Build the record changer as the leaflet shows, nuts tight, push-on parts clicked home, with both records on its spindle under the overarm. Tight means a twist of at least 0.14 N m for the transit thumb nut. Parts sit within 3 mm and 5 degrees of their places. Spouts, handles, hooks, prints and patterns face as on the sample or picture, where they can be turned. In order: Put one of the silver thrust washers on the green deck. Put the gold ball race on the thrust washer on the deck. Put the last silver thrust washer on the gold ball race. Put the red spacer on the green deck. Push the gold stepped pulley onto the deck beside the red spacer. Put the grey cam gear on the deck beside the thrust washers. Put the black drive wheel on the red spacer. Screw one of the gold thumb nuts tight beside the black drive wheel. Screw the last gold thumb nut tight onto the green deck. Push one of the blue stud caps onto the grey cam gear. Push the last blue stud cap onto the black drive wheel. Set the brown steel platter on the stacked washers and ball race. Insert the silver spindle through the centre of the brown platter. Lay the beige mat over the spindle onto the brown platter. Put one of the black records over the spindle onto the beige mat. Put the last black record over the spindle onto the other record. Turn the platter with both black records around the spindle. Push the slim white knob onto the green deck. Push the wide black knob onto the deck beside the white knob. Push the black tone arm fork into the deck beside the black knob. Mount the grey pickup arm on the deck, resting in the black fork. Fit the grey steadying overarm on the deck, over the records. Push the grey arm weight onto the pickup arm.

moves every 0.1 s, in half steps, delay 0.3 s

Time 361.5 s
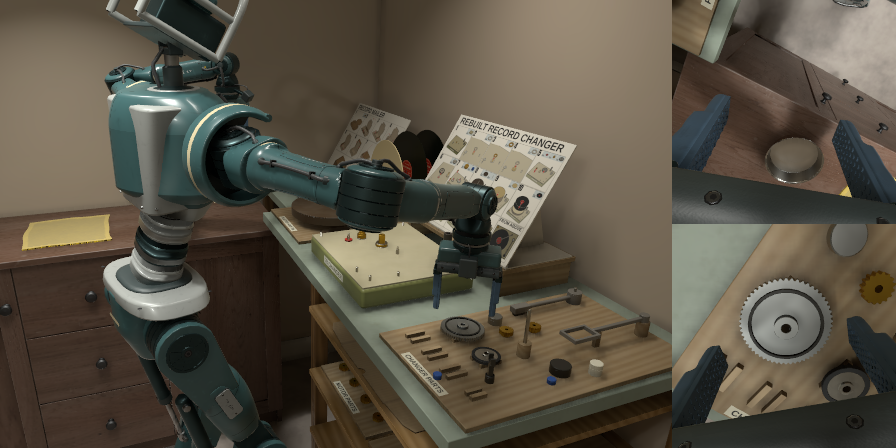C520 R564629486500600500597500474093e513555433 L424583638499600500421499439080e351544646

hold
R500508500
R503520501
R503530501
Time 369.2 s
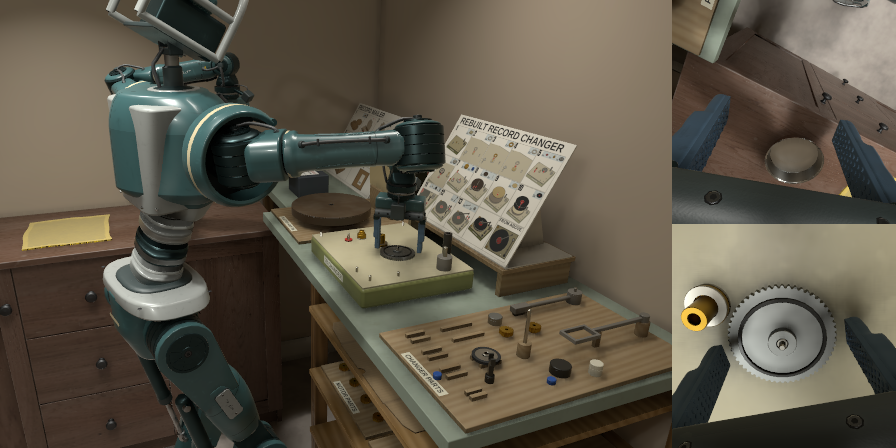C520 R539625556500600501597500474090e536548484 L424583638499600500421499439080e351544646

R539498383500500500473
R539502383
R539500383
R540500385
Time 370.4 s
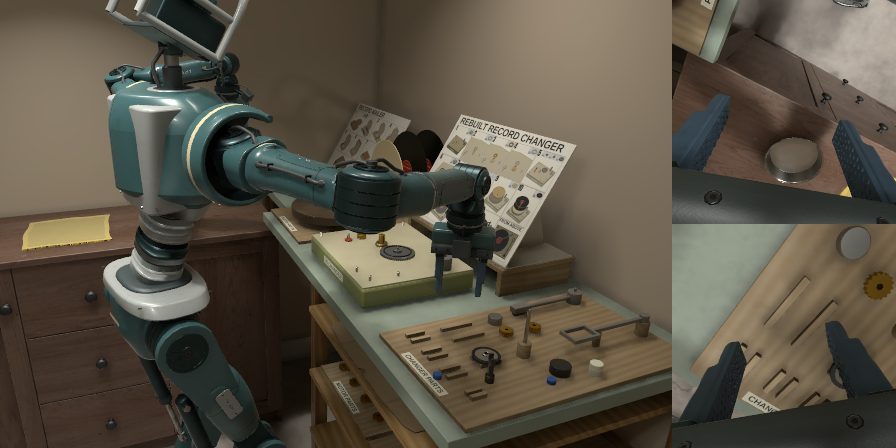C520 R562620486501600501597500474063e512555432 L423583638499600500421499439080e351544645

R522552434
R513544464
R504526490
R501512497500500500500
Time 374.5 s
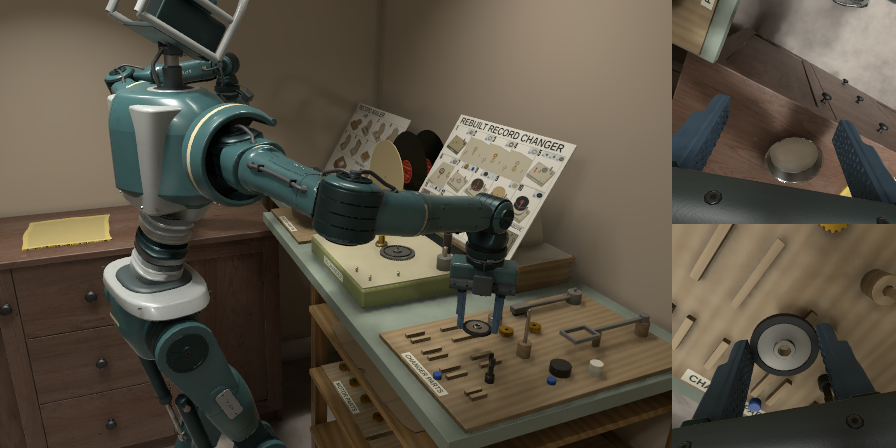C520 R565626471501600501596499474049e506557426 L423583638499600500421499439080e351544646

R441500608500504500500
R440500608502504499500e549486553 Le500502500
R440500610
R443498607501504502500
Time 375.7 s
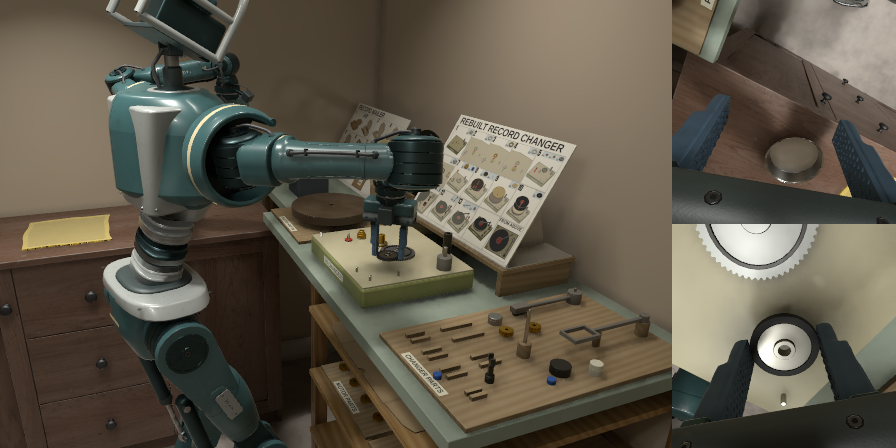C520 R529622539501600500594499466049e533550466 L423583638499600500421499439080e351544646

R441494608502504499500e494494618
R446494599
R464496568502502499500
R482498534
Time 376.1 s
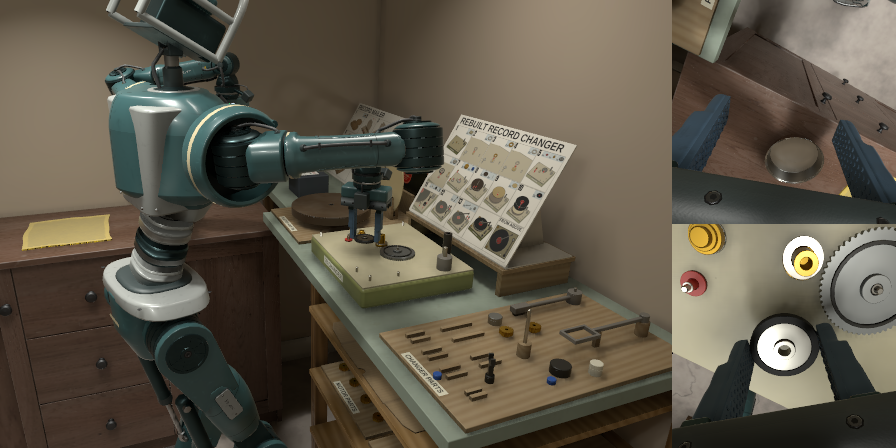C520 R517621562500600500593500463049e536550491 L424583638499600500421499439080e351544646

hold
hold
R500500500
hold
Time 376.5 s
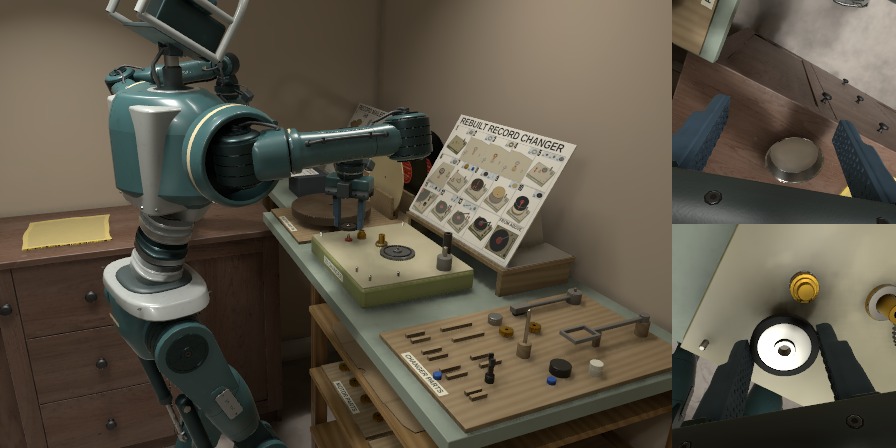C520 R509620576500600500593500462049e534549508 L423583638499600500421499439080e351544646

R500502500
R502510499
R502520499
R500524500
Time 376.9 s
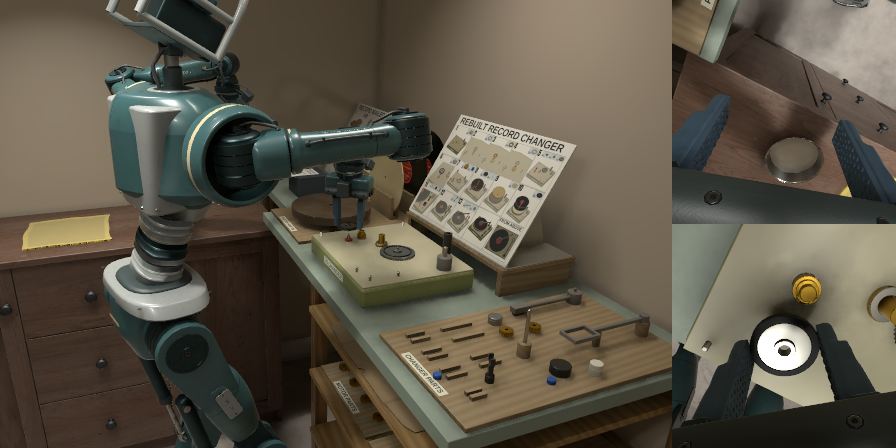C520 R509620577500600501592500462049e534549508 L423583638499600500421499439080e351544646

R500520500
R501516502
R501512502
R500508500
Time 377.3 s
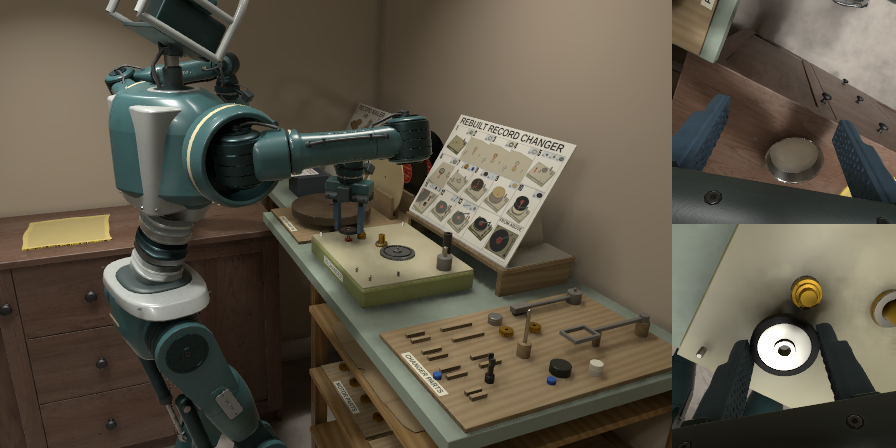C520 R509623577500600501593500462049e534551508 L423583638499600500421499439080e351544646

hold
hold
hold
R500504500
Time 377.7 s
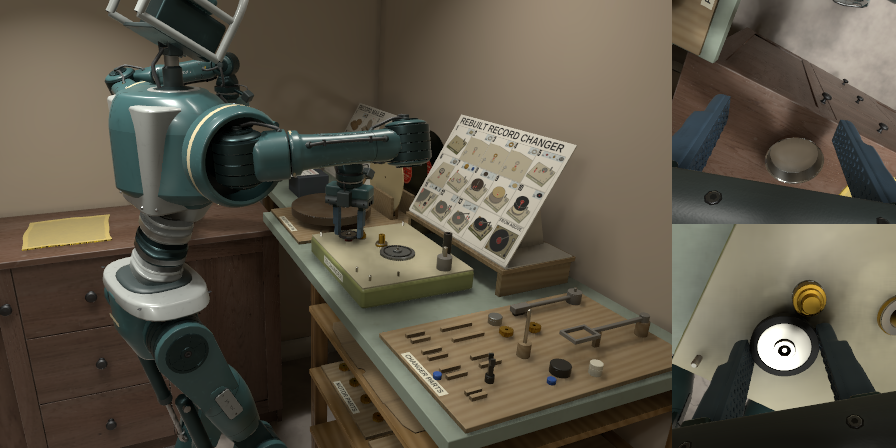C520 R509626577500600501593500462049e534552508 L423583638499600500421499439080e351544646

R500508500
R500510500
R500508500
R500506500
hold
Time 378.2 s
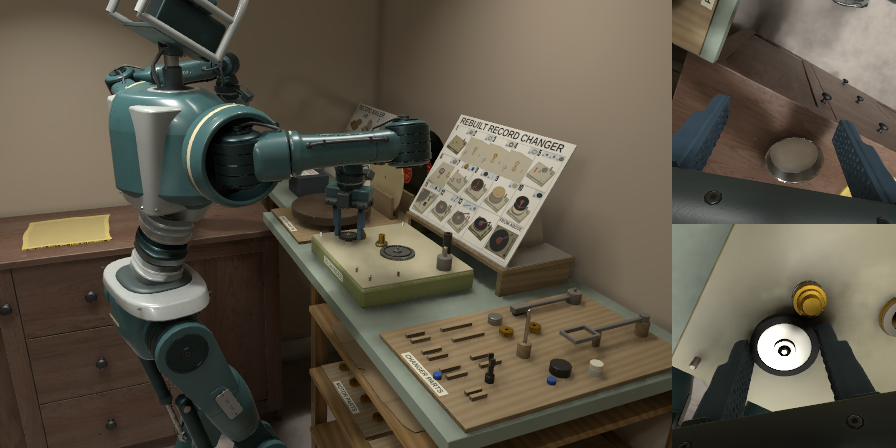C520 R509627577500600501592500462049e534553508 L423583638499600500421499439080e351544646

hold
R500502500500500500510
hold
hold
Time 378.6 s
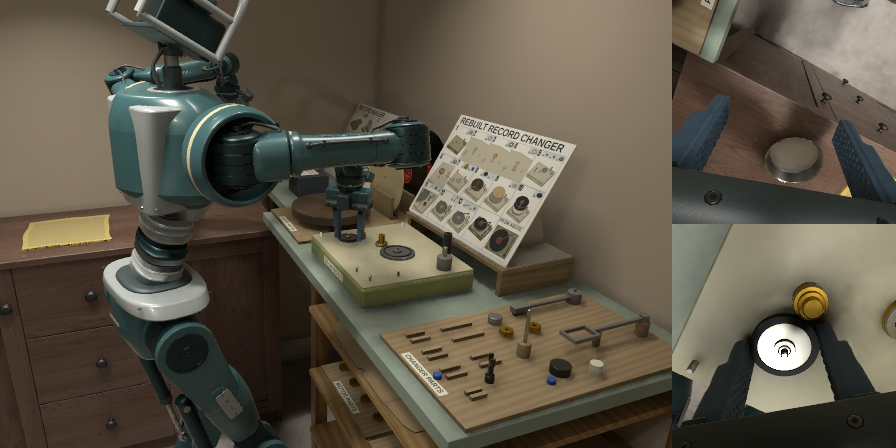C520 R509628577501600501592500462049e534553509 L423583638499600500421499439080e351544646

hold
R501488497
R506468493500498500500
R522452475500490500500
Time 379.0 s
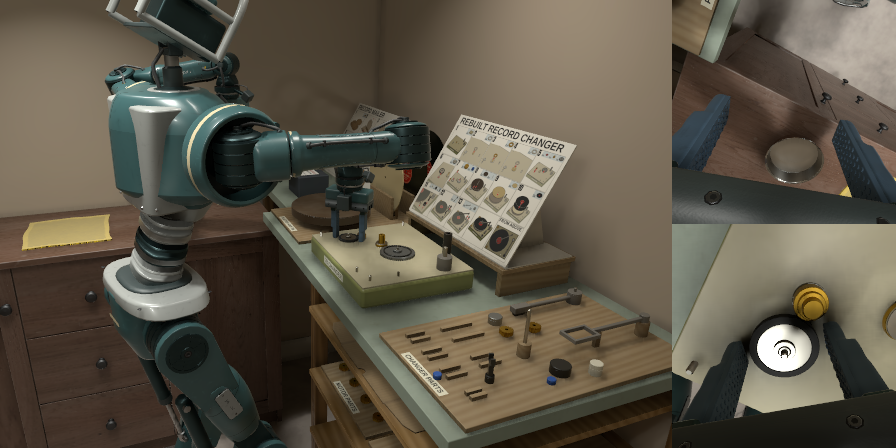C520 R509628577500600501592500462059e534553509 L423583638499600500421499439080e351544646

R543450449500480500500
R562462426500472500500
R572480413498468501500e508486397
R575496410498468501478
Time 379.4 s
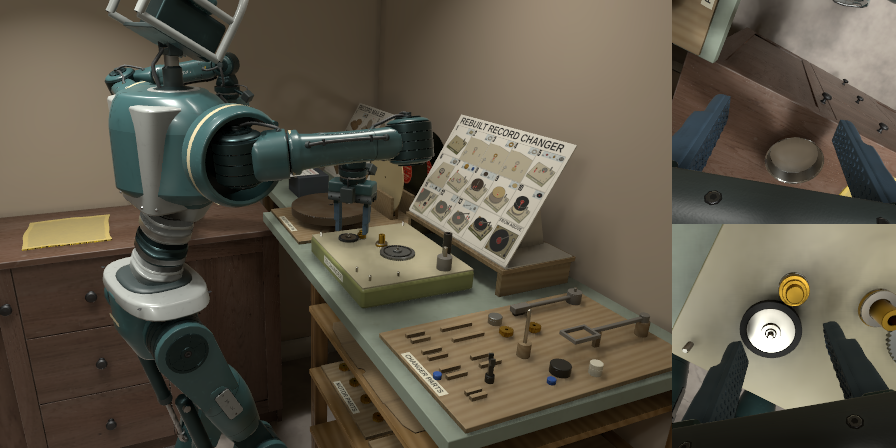C520 R512621573501600501594500466059e535551505 L423583638499600500421499439080e351544646

R576500409500466500500
R576500407500466500500
R577500406498466501500
R576502409498466501500
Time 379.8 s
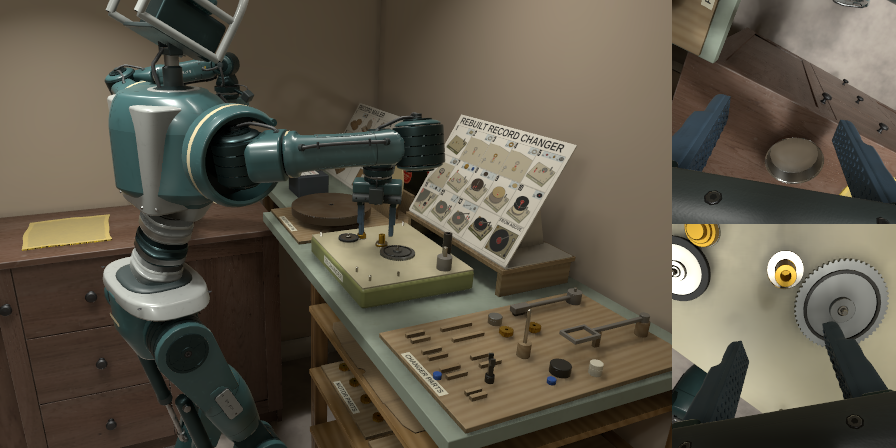C520 R527617555500600501599500488054e536548485 L423583638499600500421499439080e351544646

R577502411500466500500
R575500410500466500500e473500431
R576500409499464498500
R576500409499464498500
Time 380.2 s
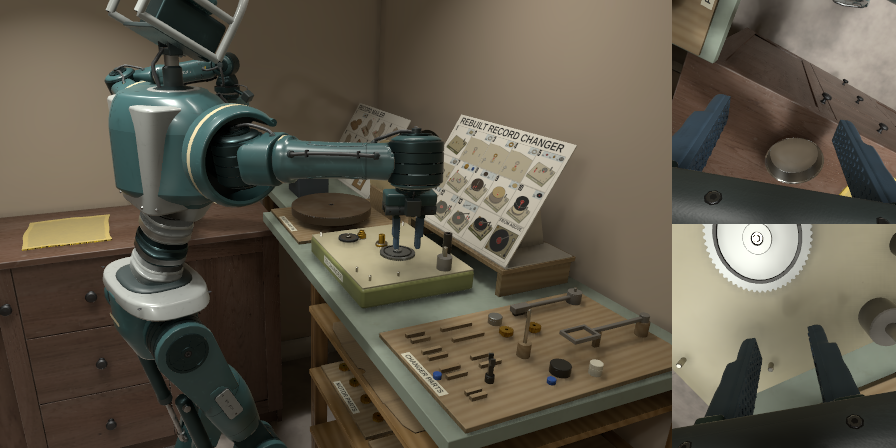C520 R541617538500600501600500510037e533550464 L423583638499600500421499439080e351544646

R576500409500466500500
R576500409500466500500
R575500410499466498500
R575506410499464498500
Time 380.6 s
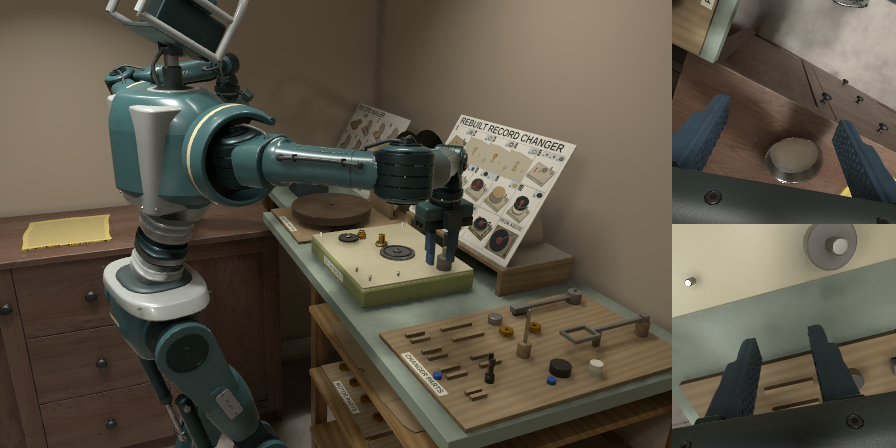C520 R559618516500600501593499537037e527551451 L423583638499600500421499439080e351544646

R574516414500466500500
R568536421498470501500
R557558435497474499500
R537562454499482498500
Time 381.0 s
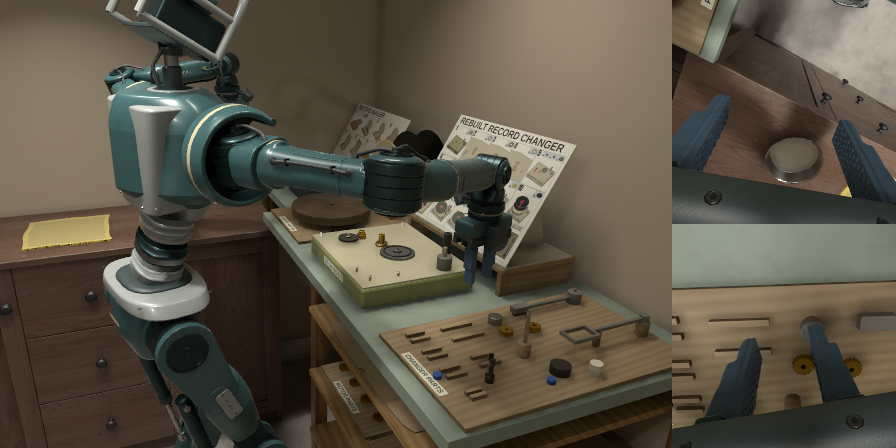C520 R572618500500600501583499556037e522553444 L423583638499600500421499439080e351544646

R518548477499490498500
R508526492e507500506
R503510501e504496505
Re500496500
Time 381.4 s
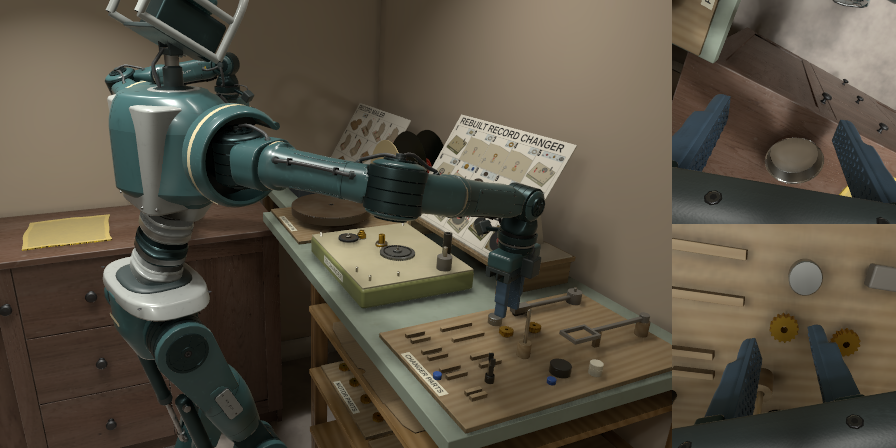C520 R584629485500600501571499570037e523556444 L424583638499600500421499439080e351544646

hold
hold
R497512499
R497526499
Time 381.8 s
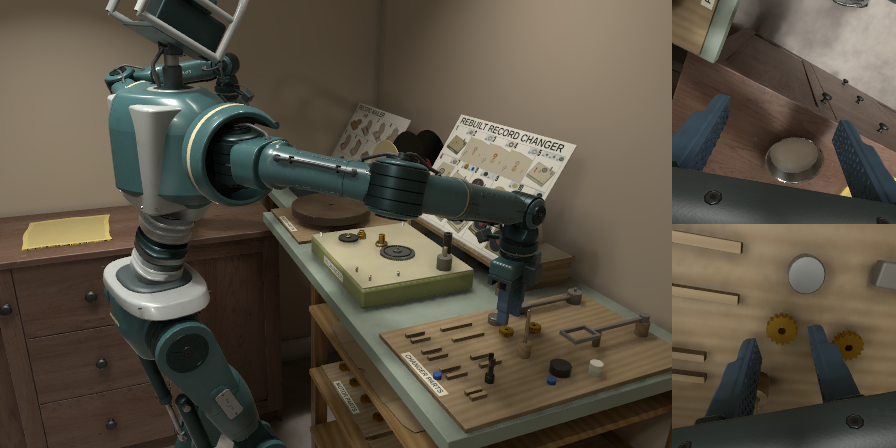C520 R585631484501600500571499571037e524556446 L424583638499600500421499439080e351544646

R498534501
R500534500
R500524500
R500514500
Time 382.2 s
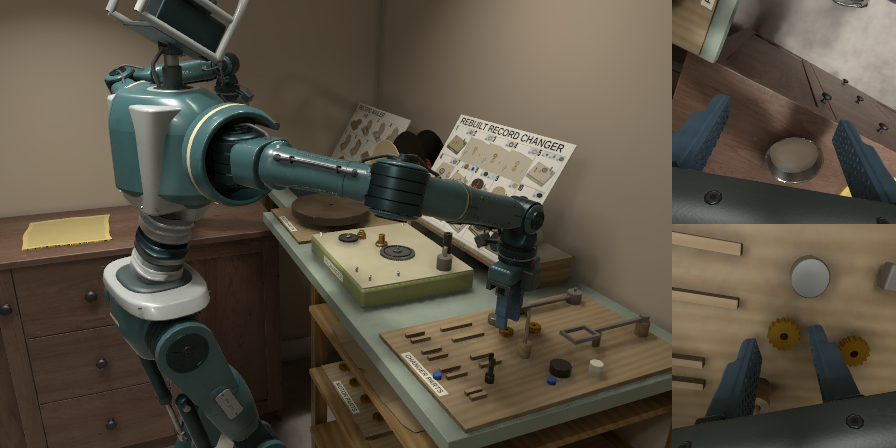C520 R585635484501600500571499571037e524556446 L423583638499600500421499439080e351544646

R501506502
hold
R500500500
R500500500500500500463
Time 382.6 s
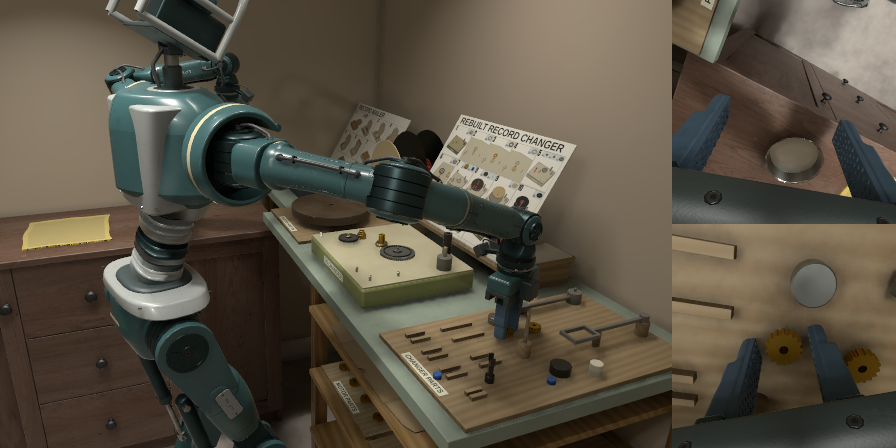C520 R585639484501600500571500571037e525558447 L424583638499600500421499439080e351544646

hold
hold
hold
hold
hold
